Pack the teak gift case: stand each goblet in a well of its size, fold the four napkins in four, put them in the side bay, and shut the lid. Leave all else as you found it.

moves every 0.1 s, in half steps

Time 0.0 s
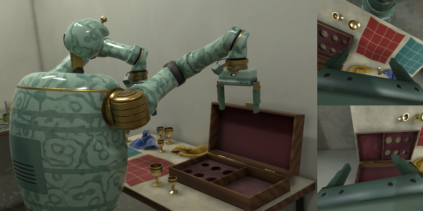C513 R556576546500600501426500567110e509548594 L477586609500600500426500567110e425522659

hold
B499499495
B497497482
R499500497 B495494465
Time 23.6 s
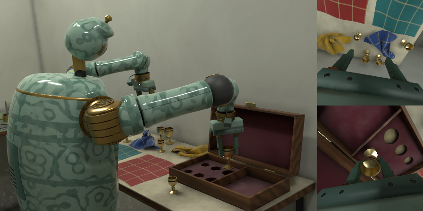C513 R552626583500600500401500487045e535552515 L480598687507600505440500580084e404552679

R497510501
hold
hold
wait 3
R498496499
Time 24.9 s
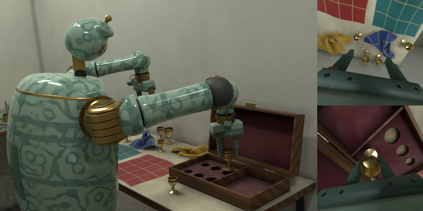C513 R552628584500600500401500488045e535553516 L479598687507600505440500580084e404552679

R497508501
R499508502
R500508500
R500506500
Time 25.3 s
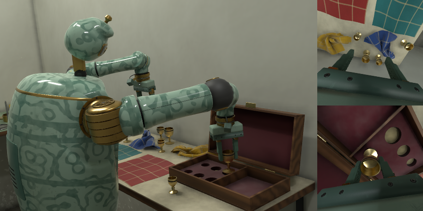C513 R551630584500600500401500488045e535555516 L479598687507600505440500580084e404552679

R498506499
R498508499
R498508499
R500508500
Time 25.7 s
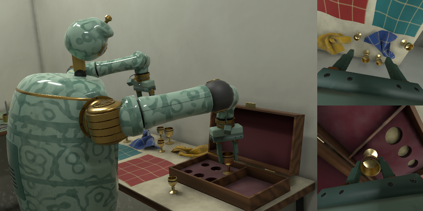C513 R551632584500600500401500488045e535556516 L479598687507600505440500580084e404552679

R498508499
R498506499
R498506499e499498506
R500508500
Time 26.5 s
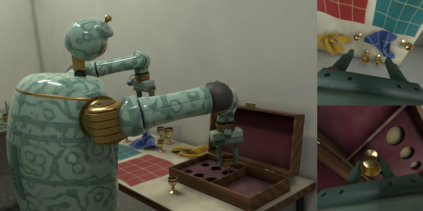C513 R551635584501600500401501488045e535557517 L479598687507600505440500580084e404552679

hold
hold
hold
hold
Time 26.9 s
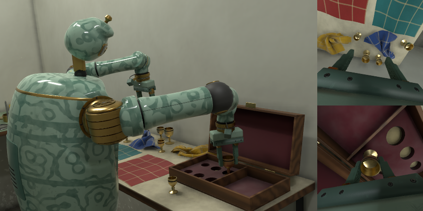C513 R551635584500600500401500488045e535557517 L479598687507600505440500580084e404552679

hold
R500498500500500500517
hold
hold
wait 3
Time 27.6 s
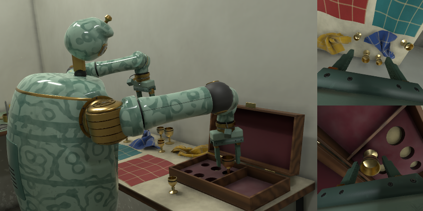C513 R551635584500600500401500488062e535557517 L479598687507600505440500580084e404552679

R498492499
R499482497
R499468497
R496454498
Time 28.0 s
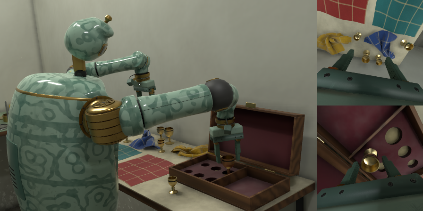C513 R551630584500600500401500488062e535555516 L479598687507600505440500580084e404552679

R485448494
R470450489
R453468483
R441490479500500500497
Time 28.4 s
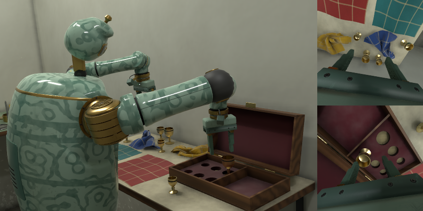C513 R544622581501600500401501488061e535548513 L479598687507600505440500580084e404552679

R436500476
R434502475
R432504474e497478487
R434504475
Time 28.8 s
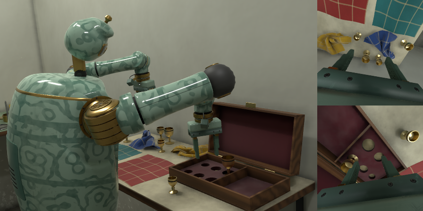C513 R532623577501600500401501488059e535544508 L479598687507600505440500580084e404552679

R436504476
R436504476
R434504475
R436502476500500500497
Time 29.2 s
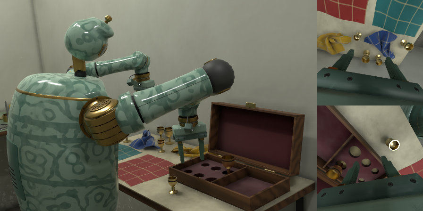C513 R516623571501600500401501488058e534540507 L479598687507600505440500580084e404552679

R436502476
R436504476
R438512477
R441522479501500503500
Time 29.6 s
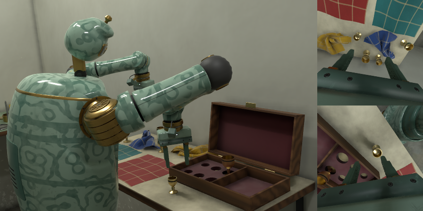C513 R503625566501600500401501488056e533538508 L479598687507600505440500580084e404552679

R458540485
R478554491499500502497
R489558495499500502497
R496552498
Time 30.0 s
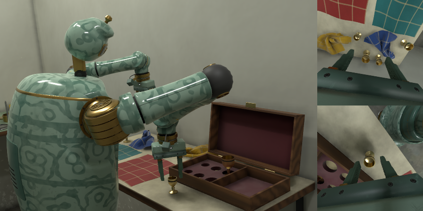C513 R498635564500600499401500488053e534545512 L479598687507600505440500580084e404552679

R498536499
R500522500
R500510500
hold
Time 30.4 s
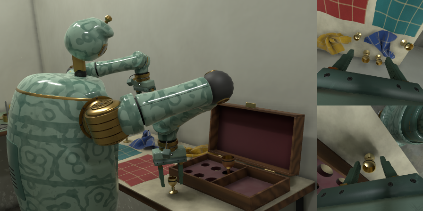C513 R498641564500600500401500488053e535549514 L479598687507600505440500580084e404552679

hold
R498498499500498500496
hold
R500498500500500500496
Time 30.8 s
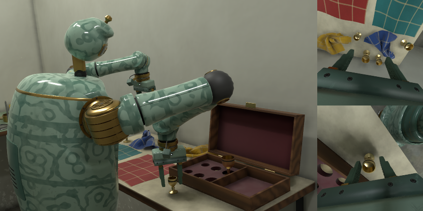C513 R498641564500600500401500487045e535549514 L479598687507600505440500580084e404552679

hold
R500500500501500498496
hold
R498500499500500500496
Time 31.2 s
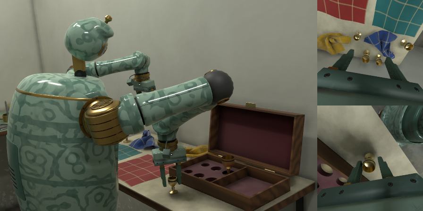C513 R498641564500600500401500487037e535549514 L479598687507600505440500580084e404552679

hold
R500498500500500500496
hold
R498498499500500500496
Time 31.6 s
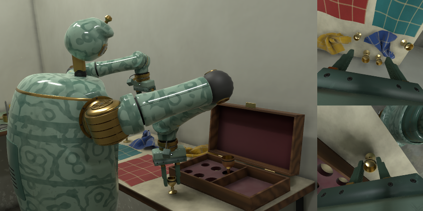C513 R498641564500600500401500487031e535549514 L479598687507600505440500580084e404552679

hold
R498500499500500500496
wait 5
R501500498
hold
hold
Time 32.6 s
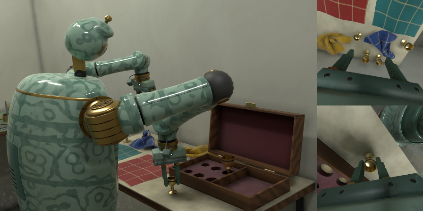C513 R498641564500600500401500488031e535549514 L479598687507600505440500580084e404552679

R500502500
hold
R500500500
R500492500
R500482500
R498462499
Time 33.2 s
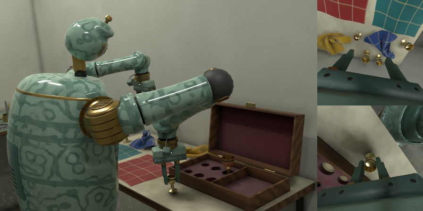C513 R498638564500600500401500487031e535548513 L479598687507600505440500580084e404552679

R500444500
R504430505
R510428512
R525448531
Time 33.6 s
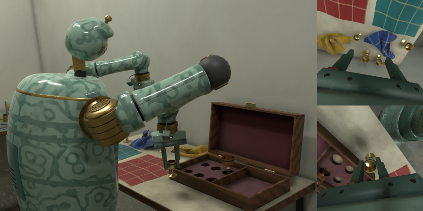C513 R500624566500600500401500487031e533538510 L479598687507600505440500580084e404552679

R541472552
R549492563
R552498565
R551498562
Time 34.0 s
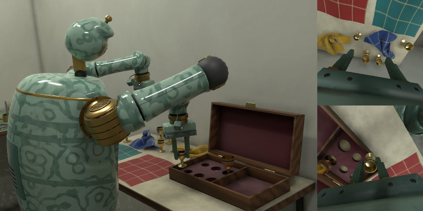C513 R510623580499600500401499487031e532539515 L479598687507600505440500580084e404552679

R551498562
R552500565
R552500565
R550498564
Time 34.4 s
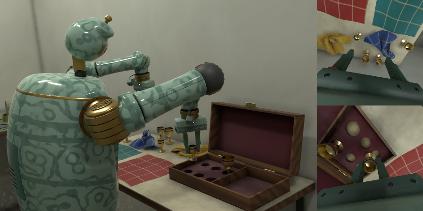C513 R521622593499600500401499487031e530544524 L479598687507600505440500580084e404552679

R550500564
R550504564501502498500
R548510560
R535528542
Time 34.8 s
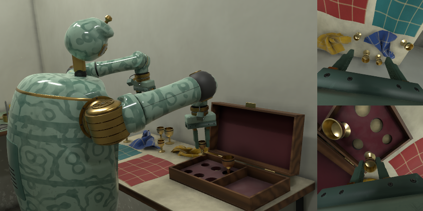C513 R532624606499600500401499488031e526551535 L479598687507600505440500580084e404552679

R517544520
R506542505
R502528501
R500512500
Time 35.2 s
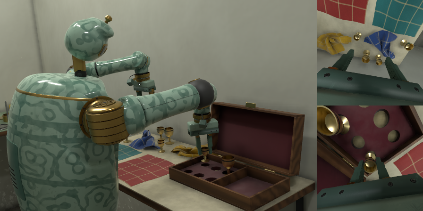C513 R533632608500600500401500488031e525558538 L479598687507600505440500580084e404552679

R498504499
hold
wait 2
R500502500
R500506500
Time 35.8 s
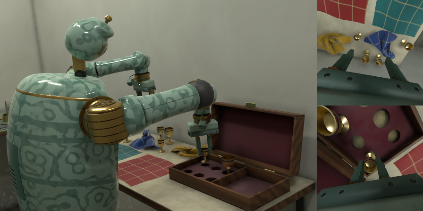C513 R533632608500600500401500488031e525558538 L479598687507600505440500580084e404552679

R498508499
R499508497
R499508497
R500508500
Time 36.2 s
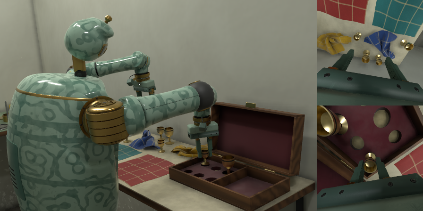C513 R533634608500600500401500488031e525560538 L479598687507600505440500580084e404552679

R500508500
R498508499
R498508499
R498508499
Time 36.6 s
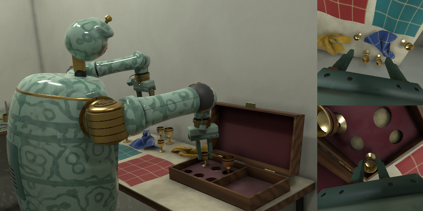C513 R533636608500600500401500488031e524561539 L479598687507600505440500580084e404552679

R500506500
R500506500
R500508500
R499508497
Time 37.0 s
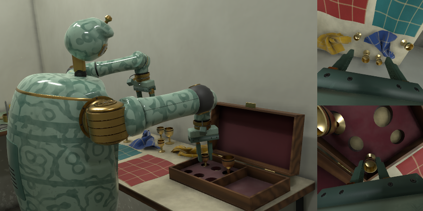C513 R533638608500600500401500488031e524562539 L479598687507600505440500580084e404552679

R499508497
R498508499
Re496496503
R498498499e500500500
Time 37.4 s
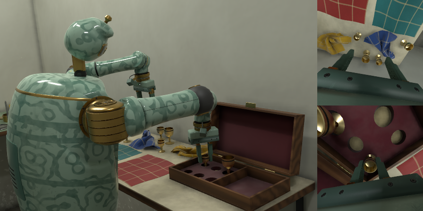C513 R533639608500600501401500488031e524562539 L479598687507600505440500580084e404552679

hold
hold
hold
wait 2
R500498500500500500518
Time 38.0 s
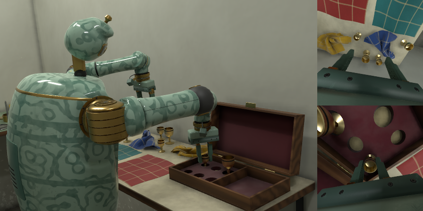C513 R533639608500600500401500488030e524563539 L479598687507600505440500580084e404552679

hold
hold
hold
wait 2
R498490499 L500502500501500498500
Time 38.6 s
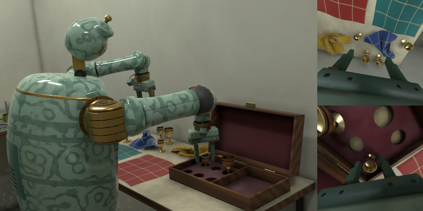C513 R533639608500600500401500488048e524563539 L479598687507600505440500580084e404552679

R498478499 L502506501502500496497
R499458497 L505512503505500496500
R501442494 L508518506505500494500
R505436473 L512522508506500492500
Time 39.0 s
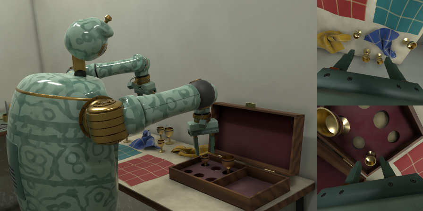C513 R533631607500600500401500488048e525558537 L481601688510599508439500580081e403554679

R509442451 L515524510507500490497
R516456429 L515522510506500492500
R518474417500500500503e531462422 L514518512505500494500
R518484413e528470420 L514516512505500494500
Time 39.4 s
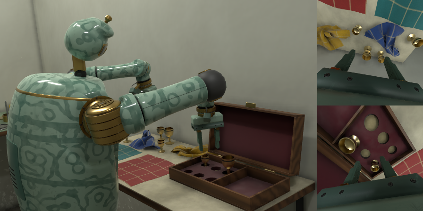C513 R537622592501600501401501488051e531549524 L484606691516598512440500580078e403556680

R520484409 L514516512506500492500
R519484411497500501500 L515514510506500492500
R519484411 L515514510505500494496
R519484411 L515516510504500493500
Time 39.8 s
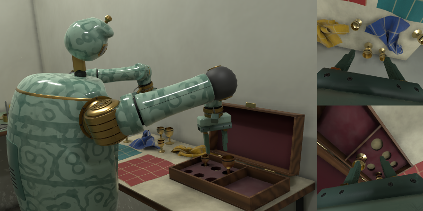C513 R541618574501600500401501488051e536545506 L488610693520597516439500580078e404558680

R521484410499500502504 L517516511504500493495
R519486411 L515516510505500494500
R519486411 L515516510505500494500
R519484411 L514516512505500494500
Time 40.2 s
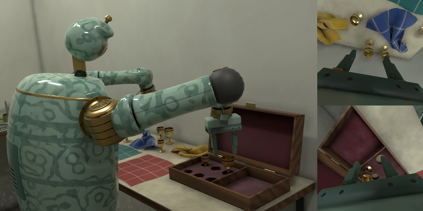C513 R545615555500600501401500488055e536544487 L491614696525595519439500580073e405559680

R519484411 L514514512505500494500
R519484411 L514514512505500494500
R519484411497498501503 L515516510505500494496
R519484411 L515516510505500494500
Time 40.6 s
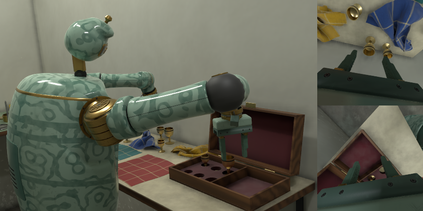C513 R549611537500600500401500487058e532545469 L495617698529593523439499580069e406561680

R520486413498500499503 L514514512504500493500
R518486421 L512512511504500493500
R515488431 L512510508505500494500
R509492451 L509508505
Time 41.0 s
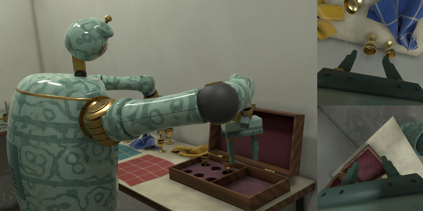C513 R553609521501600501401501487060e526547455 L497620700533591525439500580069e407562680

R505494469 L505506503
R503496486 L501502503501500498500
hold
hold
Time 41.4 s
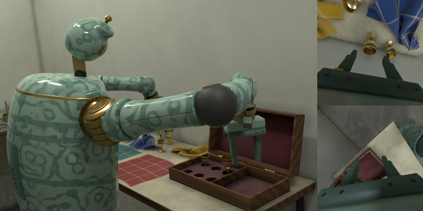C513 R553608518501600500401501487060e525548452 L498621701534591526439500580069e408563680

hold
L502504501
L504510502
L509522505
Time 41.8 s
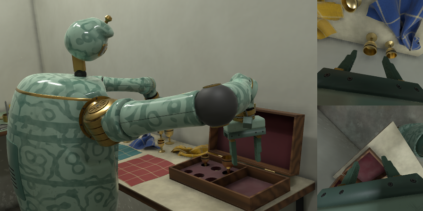C513 R553608518501600500401501487060e525548452 L499622701534591526440500580069e408563680

L512532508
L514540512
L516544513
L515542510
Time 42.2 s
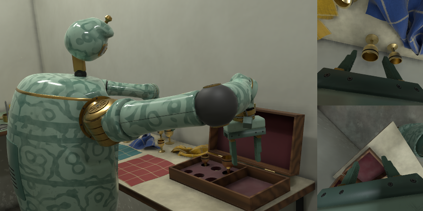C513 R553608518501600500401501487060e525548452 L502631703533591526439500580069e412566680

L513536509
L510526507
L505516503
L501506503
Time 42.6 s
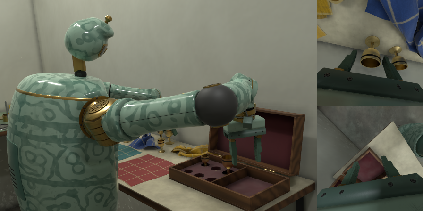C513 R554608518501600500401501487060e525548452 L504636705533591526439500580069e416569679

hold
hold
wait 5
L497498501498500499496
hold
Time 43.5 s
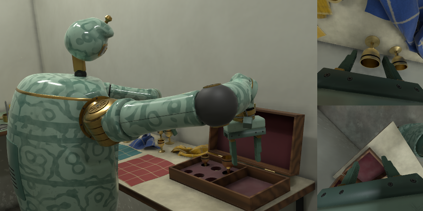C513 R554608518501600500401501487060e525548452 L504636705534591525439500580065e416569679

L500500500500500500496
hold
L498498499500500500496
L498498499
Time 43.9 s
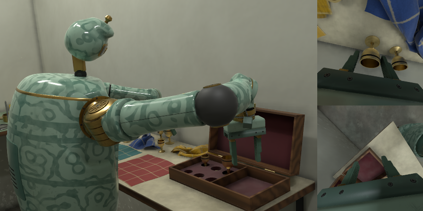C513 R554608518501600500401501487060e525548452 L504636705534591525439500580057e416569679

L498498499500500500496
hold
L500498500500500500496
hold
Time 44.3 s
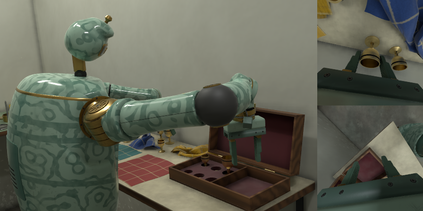C513 R554608518501600500401501487060e525548452 L504636705534591525439500580049e416569679

L500498500500500500496
hold
L498500499500500500496
hold
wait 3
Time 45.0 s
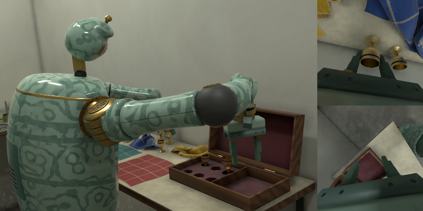C513 R553608518501600500401501487060e525548452 L504636705534591525439500580046e416569679

L500492500e500490500
L498480499
L500460500
L498442499
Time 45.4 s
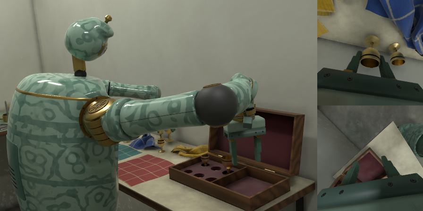C513 R554608518501600500401501487060e525548452 L504631705533591525439500580046e415567679

L499426497
L500422491500502500500
L503436468500508500500
L507456443500514500500
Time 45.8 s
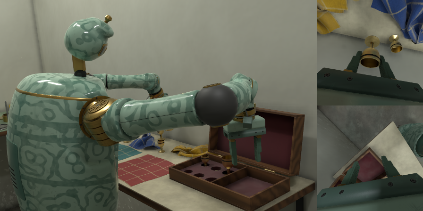C513 R553608518501600500401501487060e525548452 L504617701535591524443500582046e413562679

L509478426500518500500
L508492419500520500500
L507498416500522500500e500492500
L508498414500522500500
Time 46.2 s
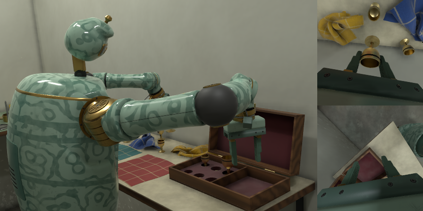C513 R553608518501600500401501487060e525548452 L506615683538591519455500590046e413561680

L510498415500522500500
L508498414500522500500
L507498416498522499500
L507498416498522499500
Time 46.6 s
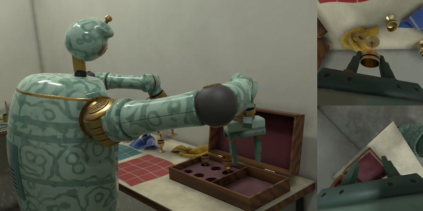C513 R553608518501600500401501487060e525548452 L508615665541590513470500596046e416560679

L509498417500520500500
L509498417500520500500
L508498414500522500500
L506498413500522500500
